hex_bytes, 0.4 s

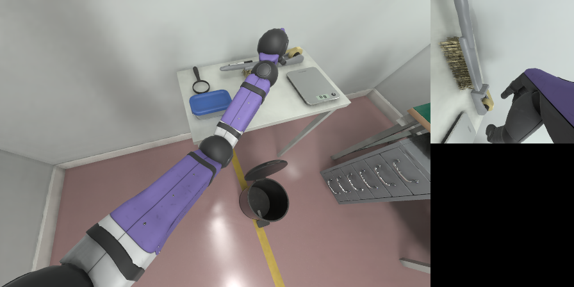R 260 369 567, 72 64 27, -28 -9 96, 31, tips 15 13 122, 15 82 123, 6 37 87, -9 31 78, -18 32 70. Base. Camera 1268, 0 90 43, 100 0 0

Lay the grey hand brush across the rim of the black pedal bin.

9B0B1365289D8AF77DAA2800800800800800800800800800800800800800800800800800800
